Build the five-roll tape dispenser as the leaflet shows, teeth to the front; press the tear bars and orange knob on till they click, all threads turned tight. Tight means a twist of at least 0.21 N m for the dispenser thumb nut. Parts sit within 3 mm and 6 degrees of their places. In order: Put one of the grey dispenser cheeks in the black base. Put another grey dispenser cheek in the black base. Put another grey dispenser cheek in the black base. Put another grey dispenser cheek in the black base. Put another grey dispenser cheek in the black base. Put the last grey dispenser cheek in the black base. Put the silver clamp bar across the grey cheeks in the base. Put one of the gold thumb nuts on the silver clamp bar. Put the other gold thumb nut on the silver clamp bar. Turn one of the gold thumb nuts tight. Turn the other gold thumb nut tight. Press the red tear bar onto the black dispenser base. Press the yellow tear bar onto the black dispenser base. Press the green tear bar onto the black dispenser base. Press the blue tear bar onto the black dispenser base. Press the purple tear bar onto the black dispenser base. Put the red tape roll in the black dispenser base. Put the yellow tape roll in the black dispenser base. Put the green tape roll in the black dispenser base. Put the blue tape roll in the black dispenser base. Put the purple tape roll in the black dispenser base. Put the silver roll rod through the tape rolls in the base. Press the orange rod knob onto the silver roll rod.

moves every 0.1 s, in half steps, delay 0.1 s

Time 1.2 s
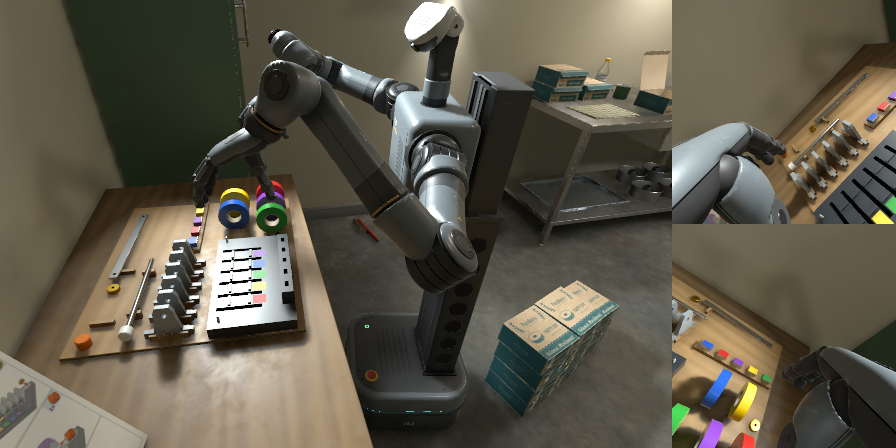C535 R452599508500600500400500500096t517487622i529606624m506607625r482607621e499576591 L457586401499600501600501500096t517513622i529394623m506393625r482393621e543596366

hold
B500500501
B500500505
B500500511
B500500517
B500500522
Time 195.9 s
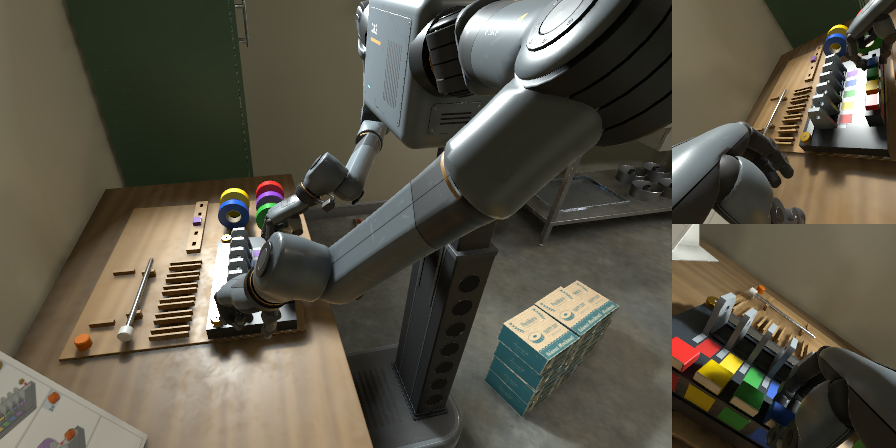C535 R470647440496600497401496488020t515527623i525564625m506565624r486543556e534592526 L468622355499600501581501442032t517478623i526429625m506428625r487459567e544512315

R502498501t500498500i500502500m500503500
R500494500t500492500i501509500m500509500r500498504
R500492500t501492500i501509500m500509500r500497506
R498480499t501495500i501506500m500505500r500498507
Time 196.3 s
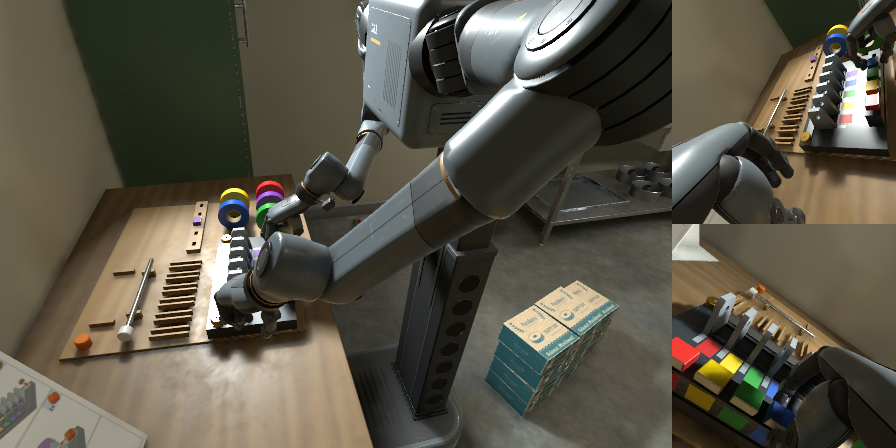C535 R470646440496600497401496488028t515524623i525568625m506569624r486543557e534592526 L468622355499600501581501442032t517478623i526429625m506428625r487459567e544512315

R495466502r500499506
R475450516r500500504
R450442533
R427460548501498498500r500500501
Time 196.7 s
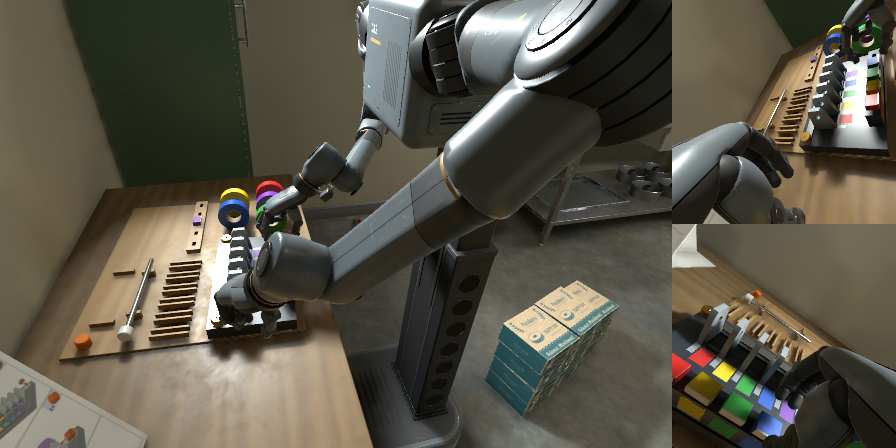C535 R467639441496600497401496488038t516519623i526574625m506574624r487540565e533592527 L468622355499600501581501442032t517478623i526429625m506428625r487459567e544512315

R410486561503498499500r500500501e452486534
R401498566503498499500
R400500566503498499500
R402500565503498499500
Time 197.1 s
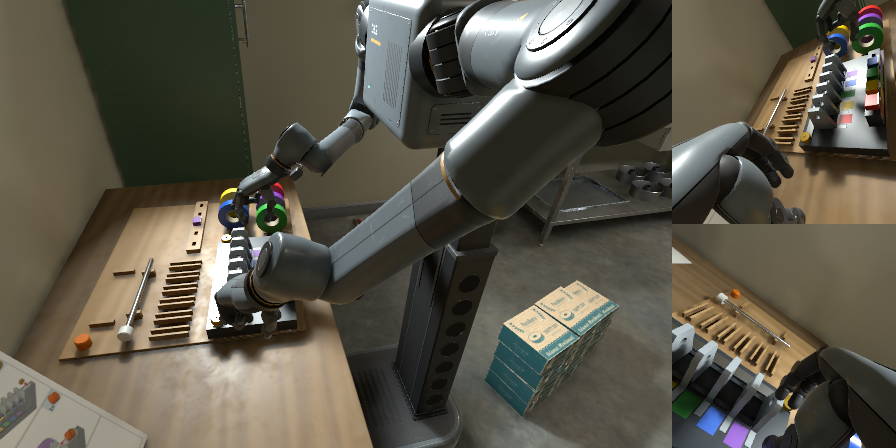C535 R449634454497600498401497487038t516519623i526574625m506574624r487540566e524589533 L468622355499600501581501442032t517478623i526429625m506428625r487459567e544512315

R404498565503498499500
R403498567
R401500566503498499500e448472521
R401502566e444472518
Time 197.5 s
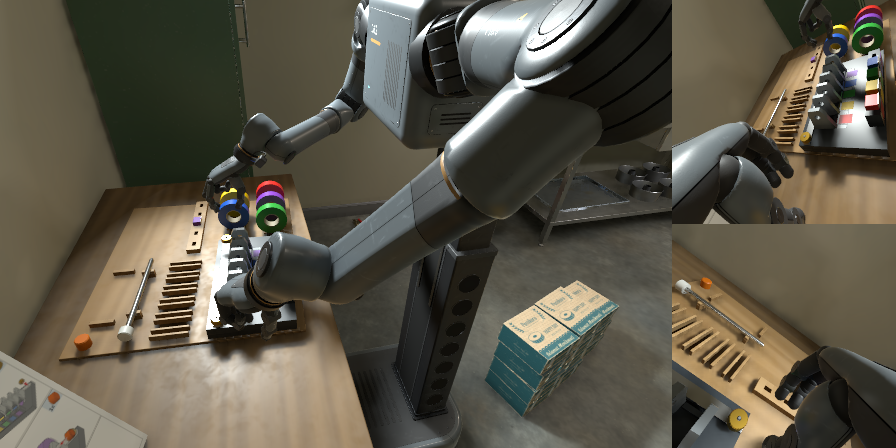C535 R428634468499600499401499485038t516519623i526574625m506574624r487540567e514585538 L468622355499600501581501442032t517478623i526429625m506428625r487459567e545512315

R404504565502500501500e447474511
R412522560503500499500e456484499
R424544551503498499500e462492488
R450570533502498501500e476506479
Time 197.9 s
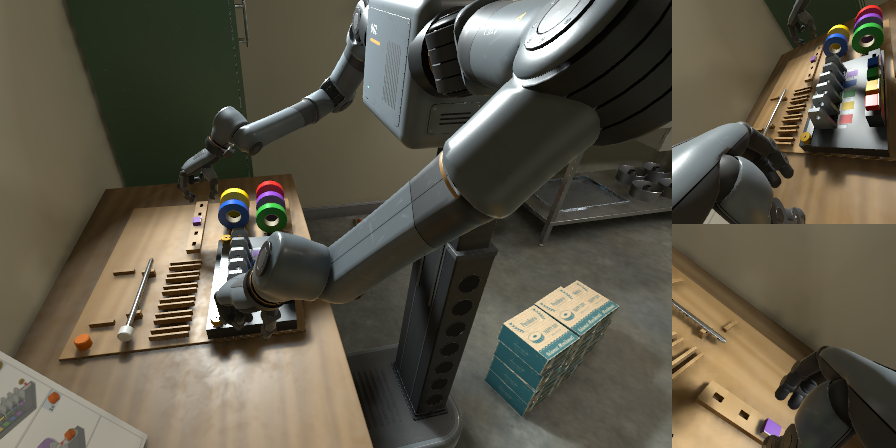C535 R407635482500600501401500485038t516519623i526574625m506574624r487540567e503579540 L468622355499600501581501442032t517478623i526429625m506428625r487459567e544512315

R475584516
R494572506
R502548501
R505526498
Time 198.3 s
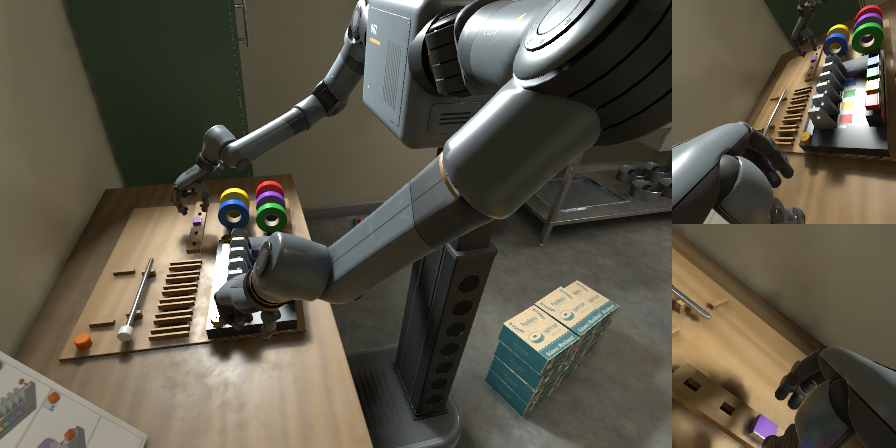C535 R399651488500600501401501484038t516519623i526574625m506574624r487540567e499581535 L468622355499600501581501442032t517478623i526429625m506428625r487459567e544512315

hold
hold
R500500500
R499502502t500502501i500497500m500498501
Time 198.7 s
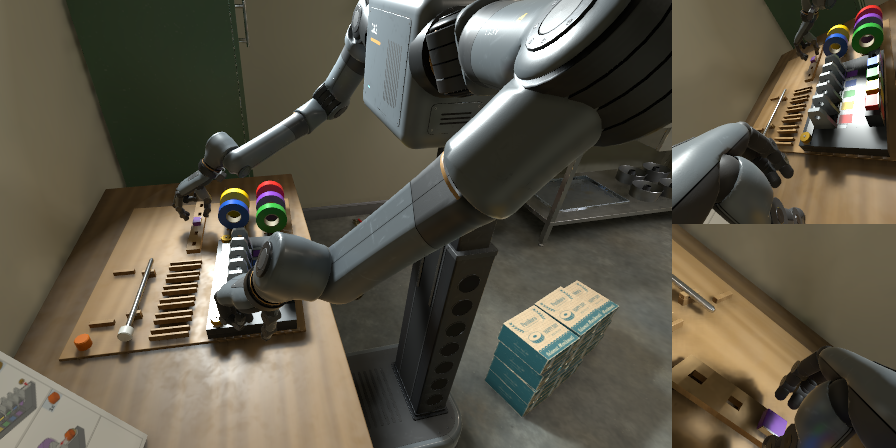C535 R400654487500600501401500484038t516519623i526574625m506574624r487540567e499583534 L468622355499600501581501442032t517478623i526429625m506428625r487459567e544512315

R499510504t500504501i500495500m500496501
R498518506500498500500t500505500i500495500m500496500
R499524504t500506500i500495500m500494500
R499524502t500506500i500495500m500494500
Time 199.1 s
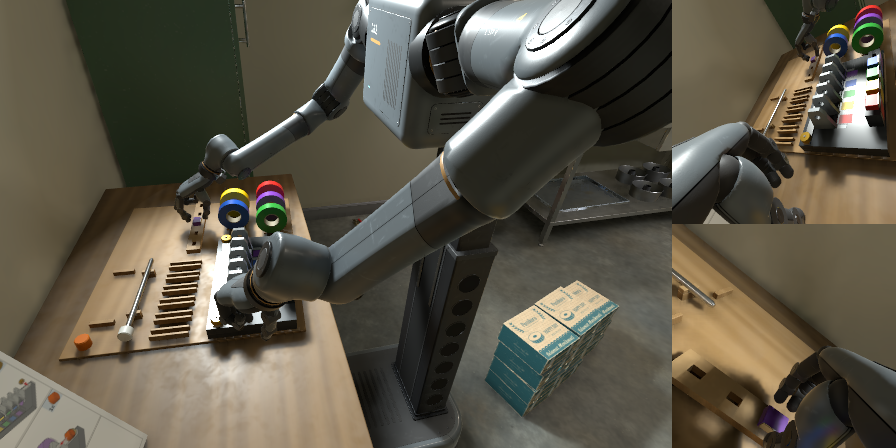C535 R399656488500600501401500483030t516523624i526569625m506570625r487540567e499583533 L468622355499600501581501442032t517478623i526429625m506428625r487459567e544512315

R500514500i500495500m500495500
R500504500t500505500i499495500m500494500
Rt500500499m500495500
Rt501503499i500499499m500499499
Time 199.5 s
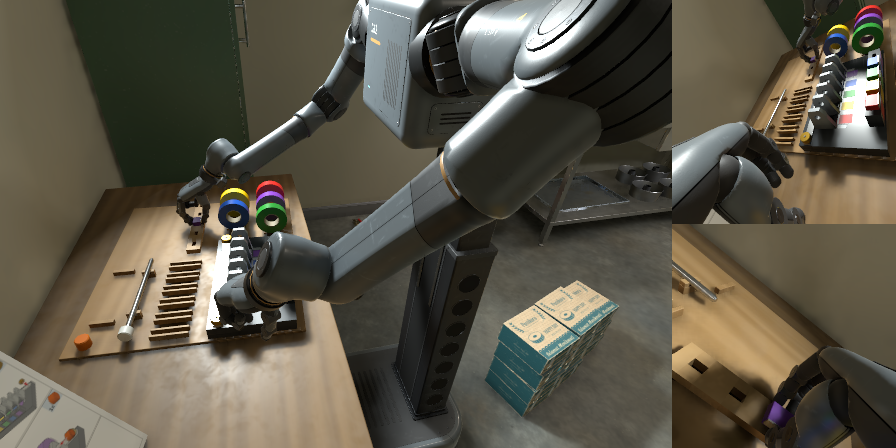C535 R399659488500600501401500483021t516527624i525564625m506564625r487540567e499584532 L468622355499600501581501442032t517478623i526429625m506428625r487459567e544512315

R500502500t502518495i499493498m500494497r500500499
R500498500t504532488i499487495m500489494r500500497
R500482500t505539482i498481493m500483492
R500462500t505537483r500500497
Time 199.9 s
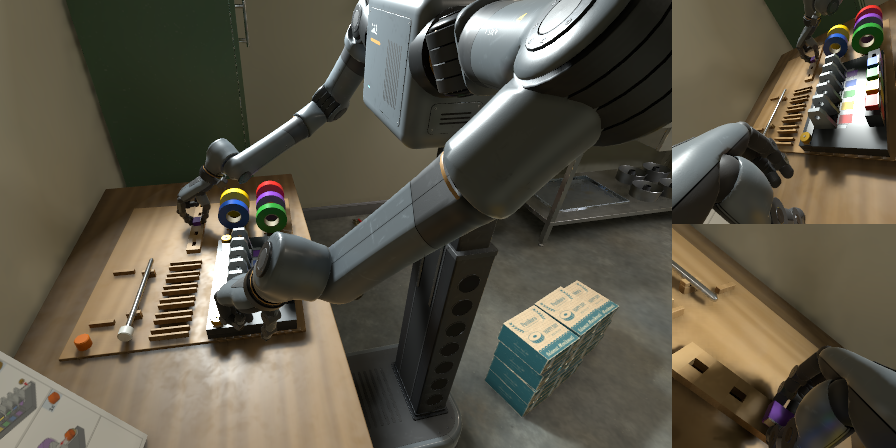C535 R399659488500600501401500483018t517530623i525564625m506564624r487540565e499584532 L468622355499600501581501442032t517478623i526429625m506428625r487459567e544512315

R501440498t505536484i498480492r500500497
R508428496r500500497
R531432484r500500497
R558448468500502500500e531494526
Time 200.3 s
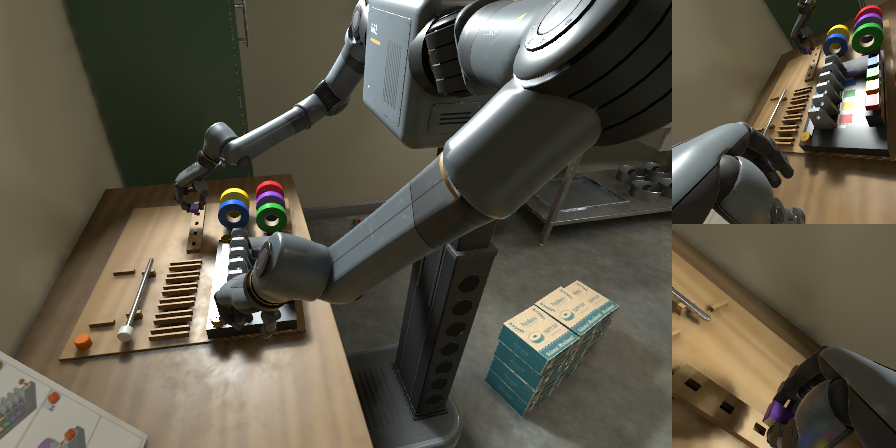C535 R401645487500600502401500483017t516530623i525564625m506564624r487540561e500581537 L468622355499600501581501442032t517478623i526429625m506428625r487459567e544512315

R585470454r500501497
R603488444497502501500
R611498440
R611500440r500501498
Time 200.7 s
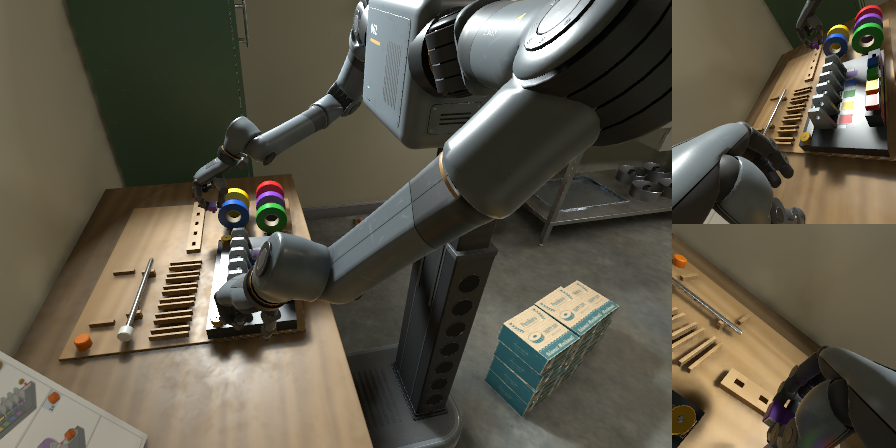C535 R420640477499600501401499484017t516530623i525563625m506564624r487541558e510582540 L468622355499600501581501442032t517478623i526429625m506428625r487459567e544512315

R609500440498502499500
R609500440497502501500e563516485
R609498440497502501500e561514484
R608498441e561512479
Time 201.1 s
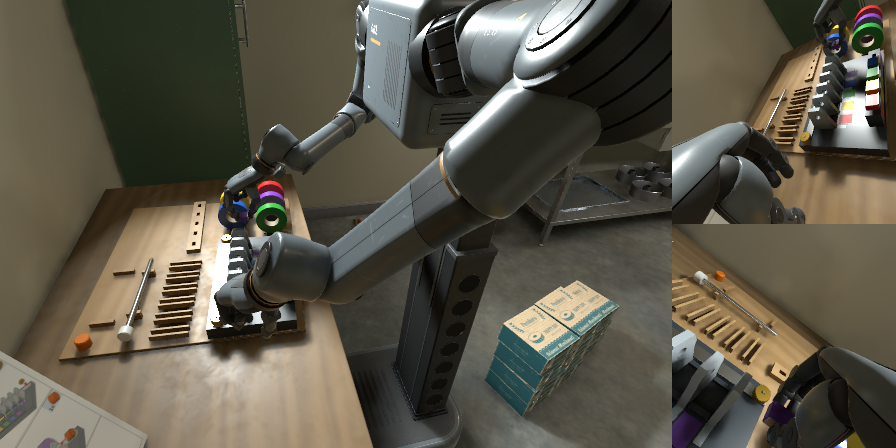C535 R444640464498600500401498486017t516530623i525563625m506564624r486542556e524586538 L468622355499600501581501442032t517478623i526429625m506428625r487459567e544512315

R606500443500502500500e558510474
R596502447499502502500e553508477
R567512462
R535520481498500499500
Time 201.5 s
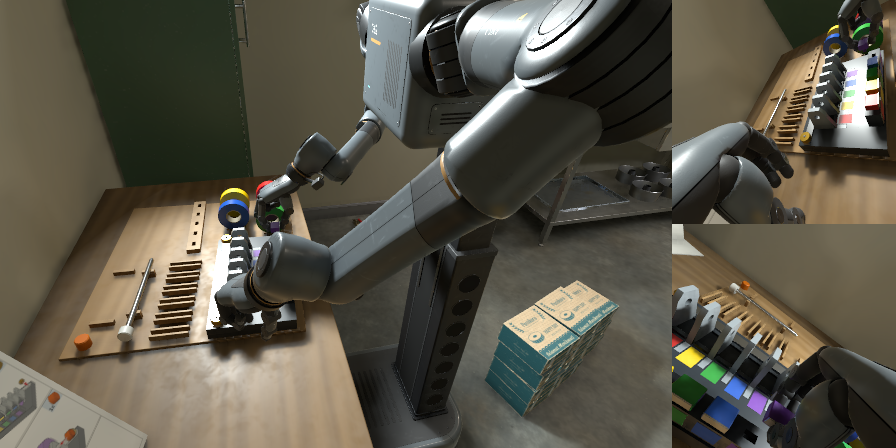C535 R466640452496600499401496487017t516530623i525563625m506564624r486542556e537588533 L468622355499600501581501442032t517478623i526429625m506428625r487459567e544512315

R513516492
hold
hold
hold
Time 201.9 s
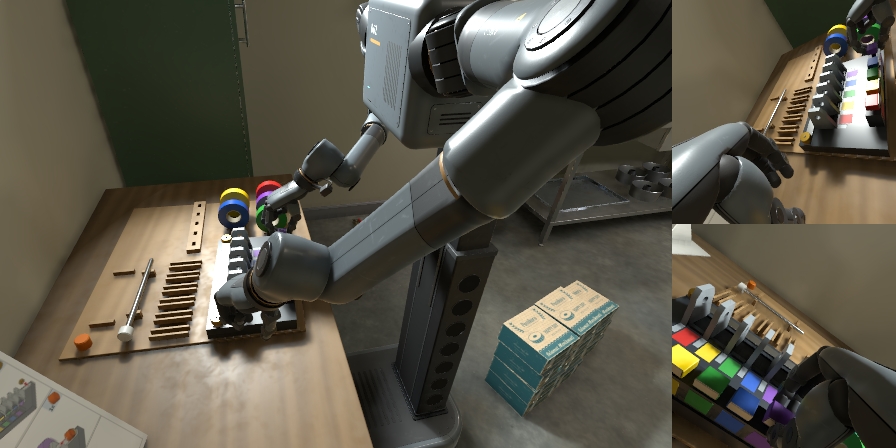C535 R468643450497600499401497487017t516530623i525563625m506564624r486542556e540589531 L468622355499600501581501442032t517478623i526429625m506428625r487459567e544512315

Rt507541479i498477490m500480490r500501500
R499502504499498497500t508545475i498475489m500477488
R496504505497496497500t508546474i498474488
R497506503497496497500
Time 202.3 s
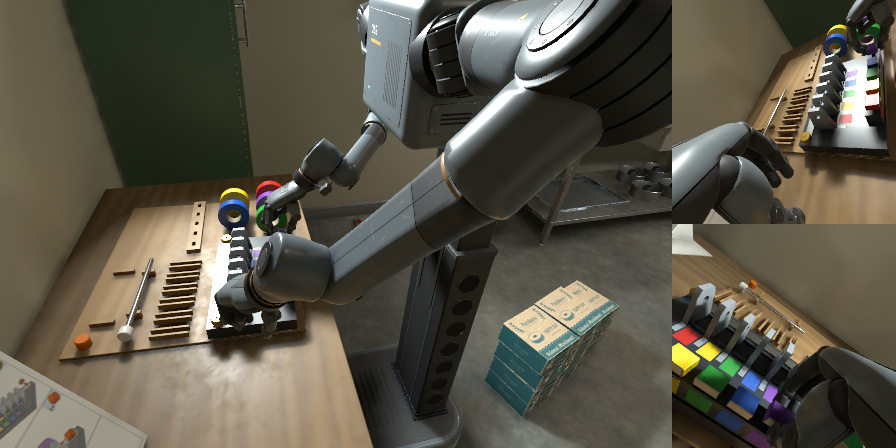C535 R468643450498600498401498486017t516530623i525563625m506564624r486543556e540589532 L468622355499600501581501442032t517478623i526429625m506428625r487459567e544512315

R499508502
R500510500
R502512501
R502510501
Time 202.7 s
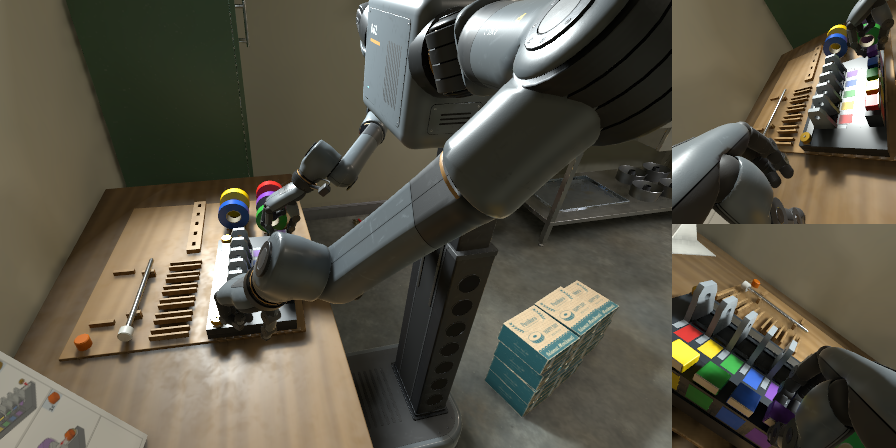C535 R468645451499600497401499485017t516531623i525563624m506564624r486543556e539588533 L468622355499600501581501442032t517478623i526429625m506428625r487459567e544512315

hold
hold
hold
R500510500
R500518500
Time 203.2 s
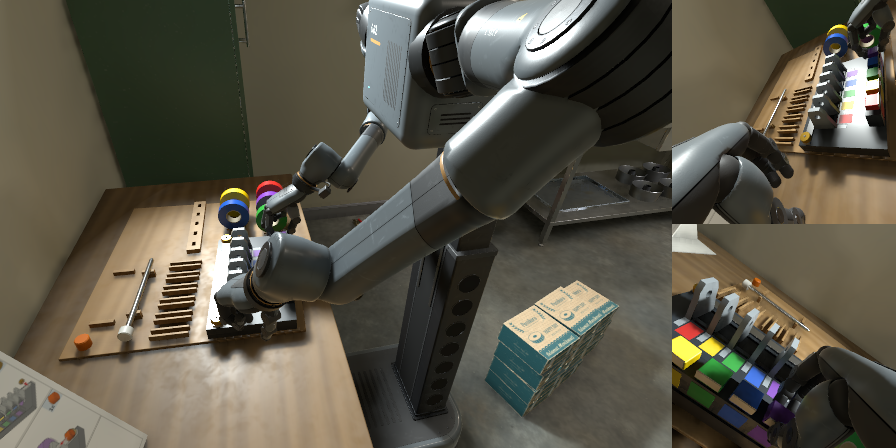C535 R468646451499600497401499485017t516531623i525563624m506564624r486543556e539588533 L468622355499600501581501442032t517478623i526429625m506428625r487459567e544512315

R499524502
R499532502
R499536502
R499540502
